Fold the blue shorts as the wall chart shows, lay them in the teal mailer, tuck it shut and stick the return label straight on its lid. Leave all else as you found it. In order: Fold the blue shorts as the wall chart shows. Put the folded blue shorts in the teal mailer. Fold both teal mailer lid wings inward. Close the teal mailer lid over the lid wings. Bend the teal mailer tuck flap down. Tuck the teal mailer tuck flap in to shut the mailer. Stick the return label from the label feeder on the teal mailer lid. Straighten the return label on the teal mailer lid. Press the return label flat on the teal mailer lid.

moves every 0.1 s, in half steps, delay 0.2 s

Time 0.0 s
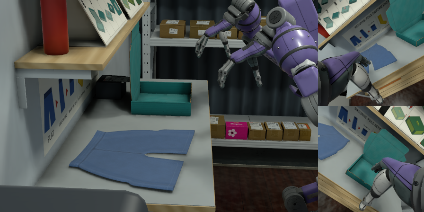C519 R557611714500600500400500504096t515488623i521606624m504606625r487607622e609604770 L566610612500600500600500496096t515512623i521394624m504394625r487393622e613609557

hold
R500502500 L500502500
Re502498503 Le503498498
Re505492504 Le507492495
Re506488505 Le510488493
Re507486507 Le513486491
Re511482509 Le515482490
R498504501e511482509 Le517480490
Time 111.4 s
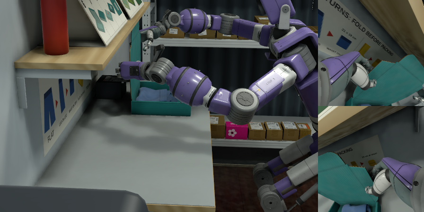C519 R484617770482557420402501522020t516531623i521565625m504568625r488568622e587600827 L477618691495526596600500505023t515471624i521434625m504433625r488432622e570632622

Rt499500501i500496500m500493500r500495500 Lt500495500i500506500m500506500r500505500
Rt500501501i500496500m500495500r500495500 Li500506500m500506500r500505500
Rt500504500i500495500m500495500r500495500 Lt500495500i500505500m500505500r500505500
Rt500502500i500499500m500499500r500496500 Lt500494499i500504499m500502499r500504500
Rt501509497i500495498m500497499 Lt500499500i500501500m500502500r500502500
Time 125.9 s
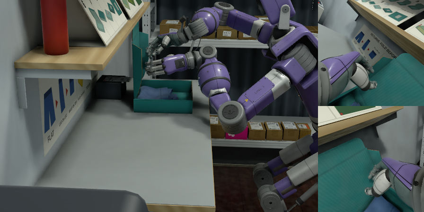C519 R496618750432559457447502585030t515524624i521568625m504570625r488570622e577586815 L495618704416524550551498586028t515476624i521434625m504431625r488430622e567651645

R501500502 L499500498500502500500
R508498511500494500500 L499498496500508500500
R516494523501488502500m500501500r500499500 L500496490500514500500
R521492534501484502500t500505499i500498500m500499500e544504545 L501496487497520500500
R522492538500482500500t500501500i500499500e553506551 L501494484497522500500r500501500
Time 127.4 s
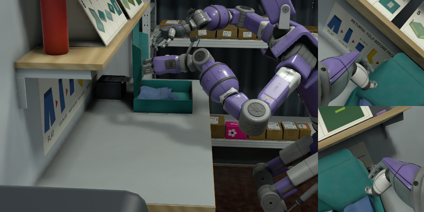C519 R504614773458556429414500551026t515526624i521567626m504568625r488568622e608594837 L496615695458528587590500544028t515475625i521432626m504431625r488431622e582636612

R474496536494472502500 L474494474496534498500
R471496528494472502500t500499500i500499500r500499500 L470492475497534500500i500501500
R471498518494472502500t500501501i500499500m500499500 L468492479497532500500
R471496508494474502500 L468494489497532500500t500499500i500501500r500501500
R468496503494476502500t500501500 L468494496500532500500e453500541
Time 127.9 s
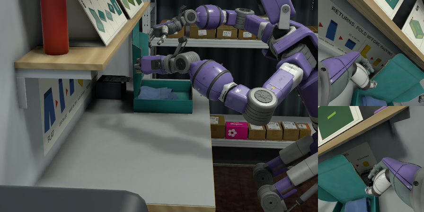C519 R498612783477552417404501527027t515525624i521567625m504568626r488568622e603597836 L490613689488530594599500513026t515474624i521433626m504432625r488432622e579627610

R464498501496476501500 L467496501500530500500
R463498499496478501500 L465496505498526501500
R463498499497480502500 L463496509501524502500m500501500
R463498499497484502500 L465498510500520500500
R470500499497488500500 L471500508500516500500
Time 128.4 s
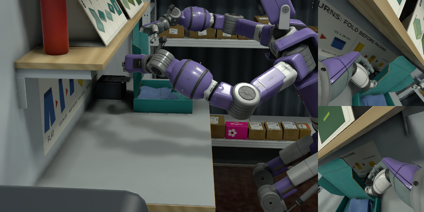C519 R489611783496547412400501505025t515527624i521567625m504567626r488568622e587601827 L482612688514531594599500486025t515473624i521433626m504432625r488433622e565626624

R484500499497492500500 L483500504498510501500
L495500503
hold
hold
R499500496 L500500503
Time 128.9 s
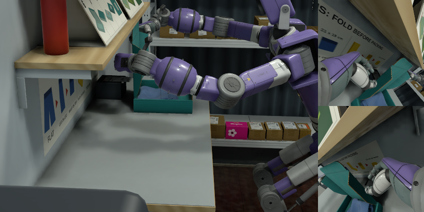C519 R485611783503545411400500496025t515526624i521567625m504567626r488568622e580602821 L478611690524531592597500475025t515473624i521433626m504433625r488433622e560622631

R499500488 L500500507502498499500
R498500484 L502498513
R499500481 L500500517
R499500478 L501500522
R498502480 L501502522
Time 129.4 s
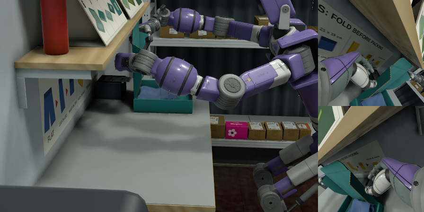C519 R484611781503545411400500497025t515526624i521567625m504567626r488568622e580602821 L478611692523530592597500476025t515473624i521433626m504433625r488433622e560623632

R499500481 L500500517
R500500483 L502500516
R500500486 L503500515
R498500487 L502500516
R499500488 L500500517
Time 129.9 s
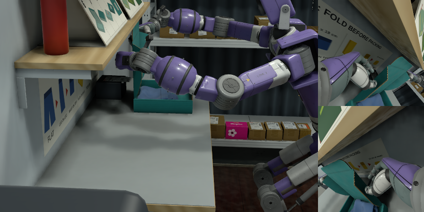C519 R484611775503545411400500497025t515526624i521567625m504567626r488568622e580602821 L478611697523531592597500476025t515473624i521433626m504433625r488433622e559624633

R499500488 L502500516
R499500488 L502500513
R499500488501500502500 L501500512t501501500
R499500488 L499500513
R500502490 L501500512
